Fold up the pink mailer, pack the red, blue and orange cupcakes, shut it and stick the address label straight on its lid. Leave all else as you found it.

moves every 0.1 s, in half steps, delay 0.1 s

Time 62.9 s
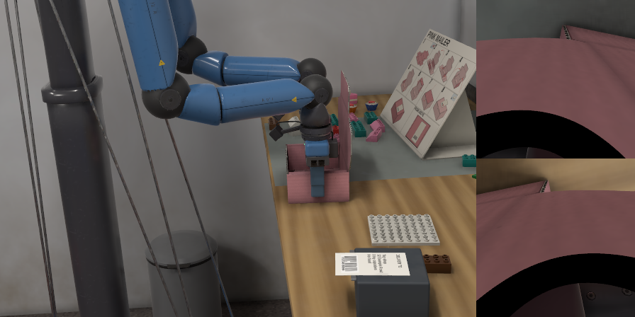C519 R536646609500600500495500400013e460579587 L539648661501600500495500400013e465578687

R496528501500500500504
R496528501
R496526501501500502504
hold
hold
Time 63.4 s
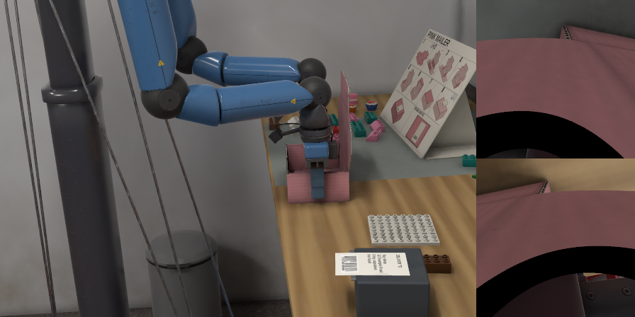C519 R536647609501600500495500400014e460579587 L539648661501600500495500400013e465578687

hold
hold
R497510500500500503515 L502506499500500503515
R498502501 L503502498
R506490501
R503494500
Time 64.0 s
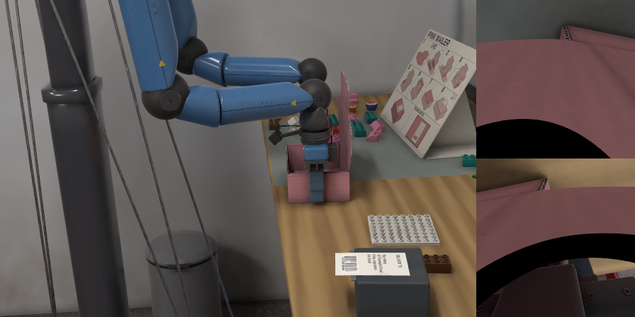C519 R536648609500600499495499400028e460579587 L540648661500600500495500400013e465578687

L498502501500500500500
hold
hold
hold
hold
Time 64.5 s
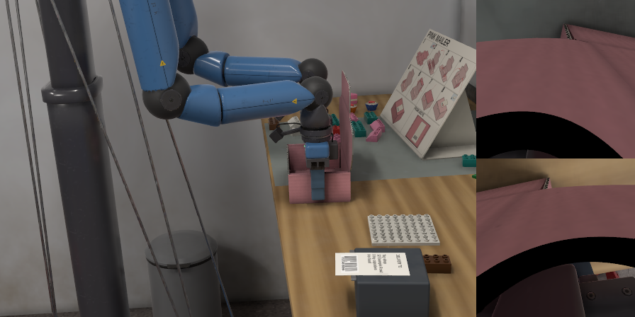C519 R536647609500600500495500400028e460579587 L540648661500600500495500400028e465578687

hold
R499500498 L497498500
L496498501
R497500500
hold
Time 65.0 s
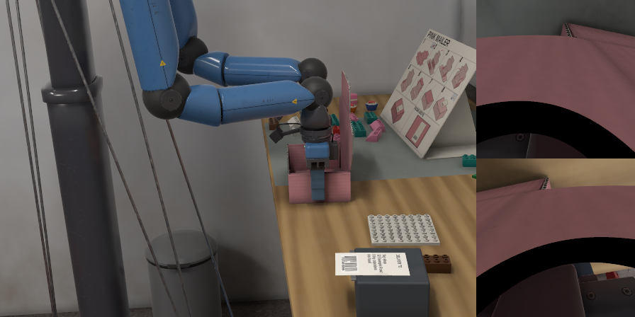C519 R536647609500600500495500400028e460579587 L539648661500600500495500400028e464578687

hold
R500478500 L500480500
R500450500 L500456500
R500428500 L500434500
R499414498502500499520 L498420501
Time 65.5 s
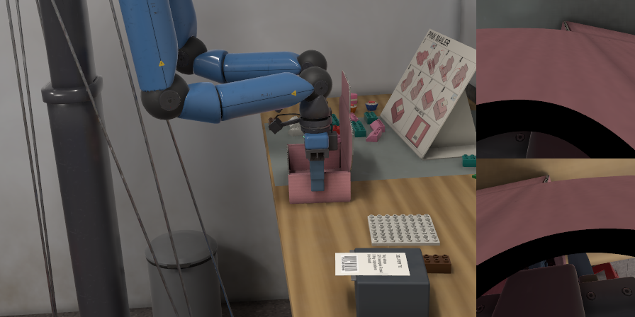C519 R536640609500600500495500400028e459579587 L539641661500600500495500400028e464578687

R497410492501500492500 L494414505500500497500
R491420481500496480500 L488418514500498493520
R485450466499494464500 L465442537500496480500
R481480457498492450500 L441470562500494466500
R481494460498492452500 L430488573499492458500
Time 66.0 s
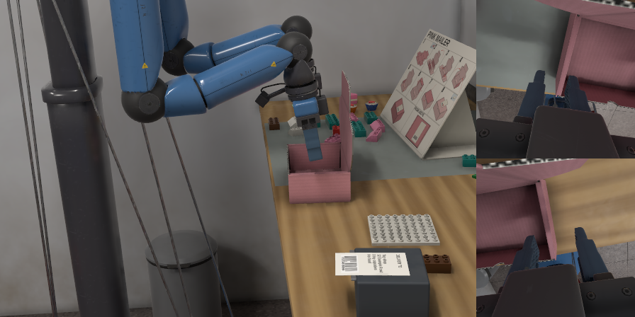C519 R534621603521598501498501400048e449579584 L534622667512599500497500400028e456579690

R483496470499494464500 L433496571499492458500
R493500483500496480500 L446500559500494466500
R501502494500498493500 L463500544501496474500
L485502523502498486500
hold
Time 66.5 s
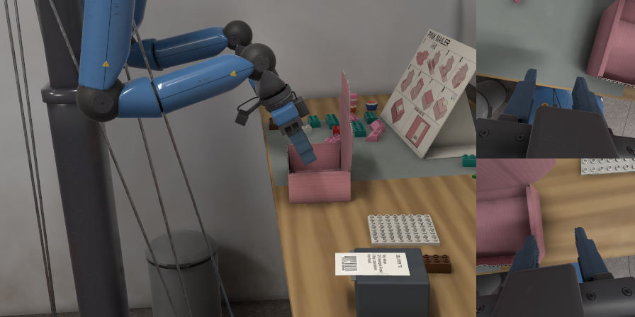C519 R531620598543590502503500400048e429576580 L519620682542591501502500400048e419574699

hold
hold
hold
hold
L498500501
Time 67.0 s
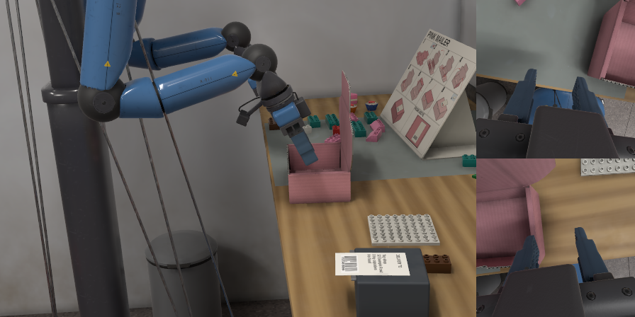C519 R531621598542591501503500400048e429576579 L519620682542591501502500400048e417573700

R500500500 L498500501
L498500501
hold
R498498501
hold
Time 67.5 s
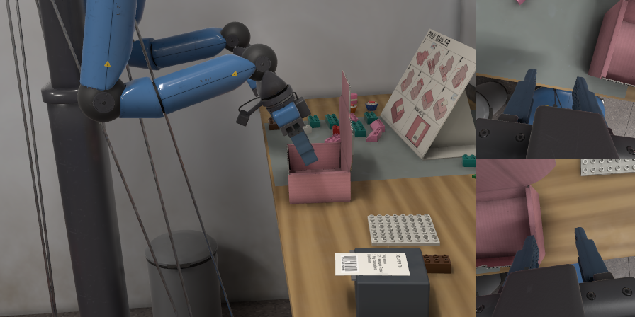C519 R531620598542591501502500400048e429576579 L519621683542591501502500400048e417573700

B501502496
B505509484
B511517467
B515524452
L505504506498500501500 B519529442
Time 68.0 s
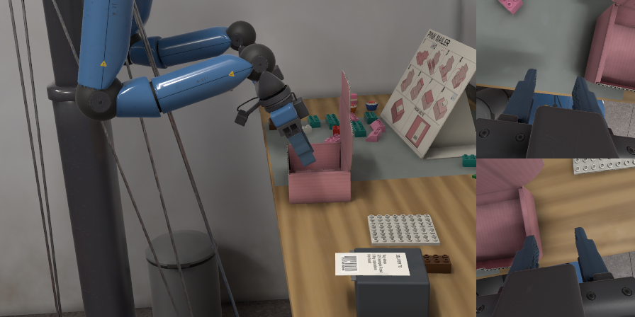C519 R531620595543591499495501400048e428576583 L525620681543590499495501400048e422573704

B521531437
B521531436
B518528442
L499498496 B514522454
B509514469
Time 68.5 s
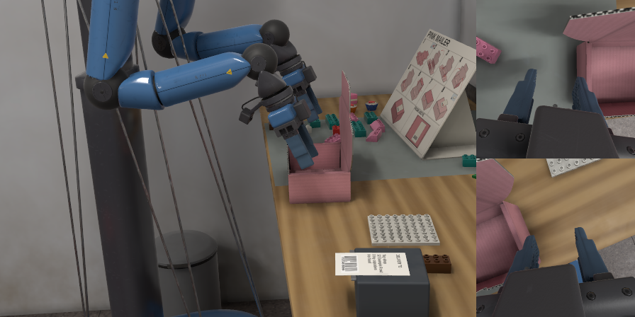C519 R531620591541591489473500404048e427576601 L544621675540591488473500404048e449573720

B504506486
hold
hold
L510498520500494500509
L525500548500488503500
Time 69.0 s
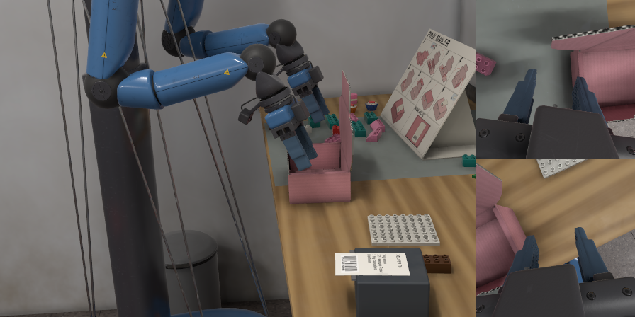C519 R530620589540591487469500405048e427576605 L547620673540591487470500405048e456573723

L538502573500482503500
L549502591500476503500
L554500604500472503500
L554500612500470503500
L552500616501470504500
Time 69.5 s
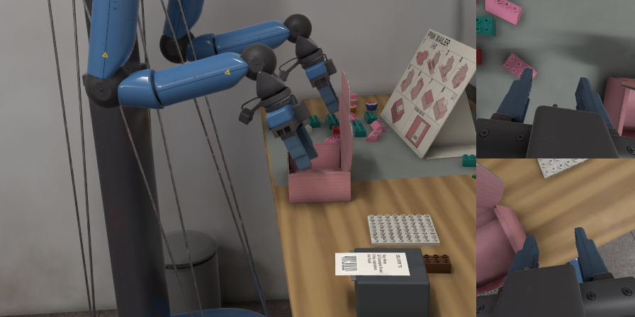C519 R530620589540591487469500405048e427576605 L559621697539592494490498400057e455575709

L551502618502472503500
L551502621502472503500
L547502622501470504500
L544502621501470504500
L544502621501472504500
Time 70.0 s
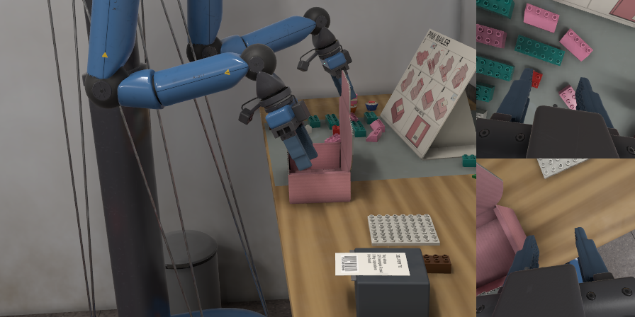C519 R530620589540591487469500405048e427576605 L572622730536593504518498402057e474579702

L545502623502472503500
L545502623502472503500
L545502620501472504500
L545502620501470504500
L544500621501470504500
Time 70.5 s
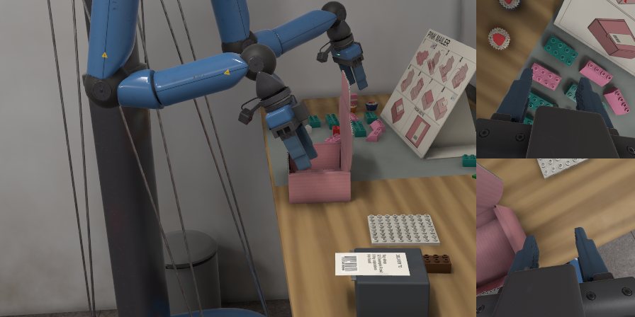C519 R530620589540591487469500405048e427576605 L584623763530594513543498410057e497578713

L543504617501472504500
L539522595501480502500
L534540567501486502500
L525550538
L517546517
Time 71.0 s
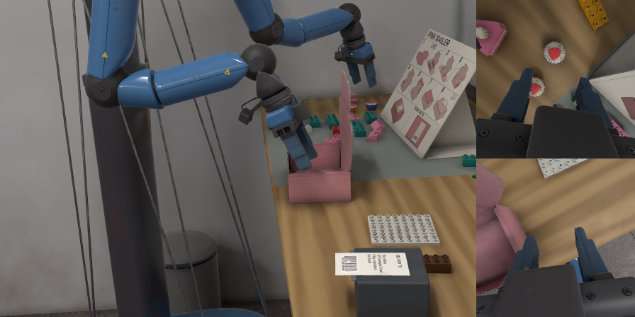C519 R530620589540591487469500405048e427576605 L594629789524595518560500420057e515570729

L511528505
L504508499502500499500
hold
hold
hold
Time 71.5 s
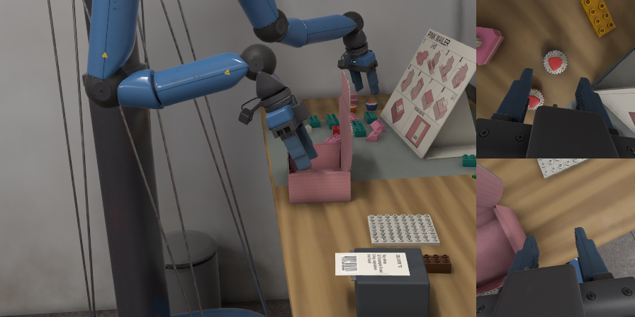C519 R530620589540591487469500405048e427576605 L596634790525595518560500420057e518568731

hold
L502500499
L505500496
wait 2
L501502502
L504520509
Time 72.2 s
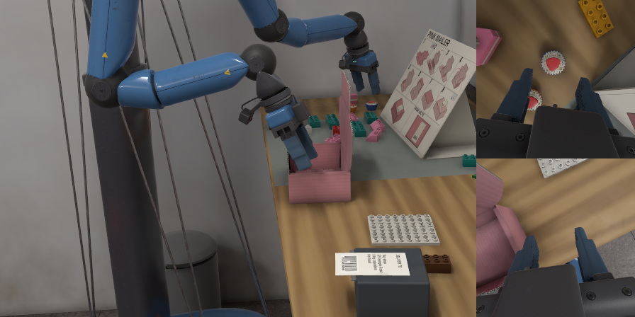C519 R530620589540591487469500405048e427576605 L597634790525595518560500420057e519568731

L510540517
L513548518
L512544513500500500476
L509538509
L506528505
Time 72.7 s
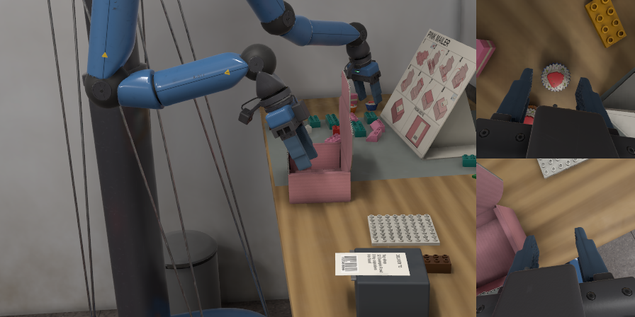C519 R530620589540591487469500405048e427576605 L599644793524595518560500420057e524564736

L502514503
hold
L500500500
hold
hold
